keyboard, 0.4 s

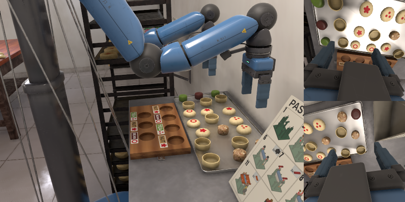R 278 320 712, 0 100 0, 6 0 -100, 94. L 218 340 1069, 0 100 0, 6 0 -100, 94. Base. Camera 544, -3 40 91, 100 7 0

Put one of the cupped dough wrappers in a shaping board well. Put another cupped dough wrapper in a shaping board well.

R> f7 L> f7 B -1 0 0.0
